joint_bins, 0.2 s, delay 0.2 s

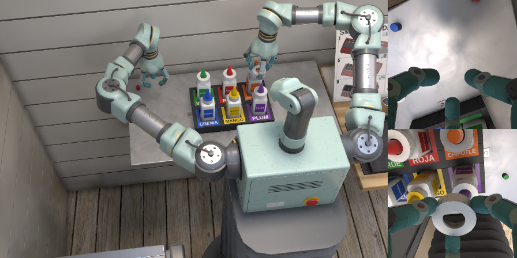R joints 119 16 -104 96 -87 92 -5, 456 -6 244, -4 10 -99, -63 -78 -5, 42, tips 0 -27 146, 26 16 146, -26 15 146. L joints 101 52 -102 84 -116 103 5, 551 364 131, 3 -1 -100, 99 10 3, 33, tips 0 24 146, 21 -13 146, -21 -12 147. Torso joints 396. Base. Camera -661 318 1497, 58 -5 -81, -11 -99 -2

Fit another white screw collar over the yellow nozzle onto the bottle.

124 116 129 121 127 127 109 49 128 128 128 128 128 128 128 128 128 115 114 133 84 131 120 144 60 128 128 128 128 128 128 128 128 128 128 128 128 128
